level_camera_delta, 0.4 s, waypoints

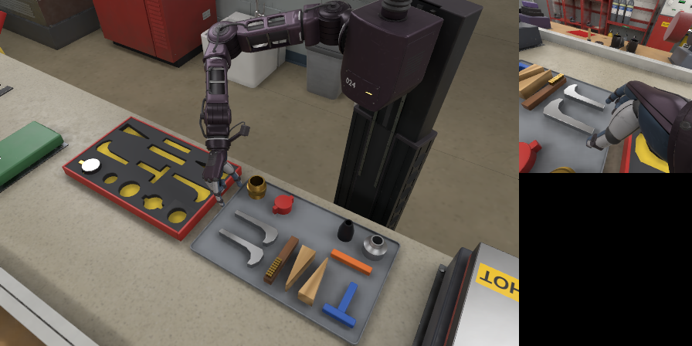R -78 758 641, 42 86 -27, -53 -1 -85, 45, tips 12 0 104, 12 78 105, 5 37 62, -8 34 55, -18 33 50. Base. Camera 849, 0 73 69, 100 0 0

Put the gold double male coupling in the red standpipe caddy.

R562507570500500498500t500500500i500500500m500500500r500500500l500500500
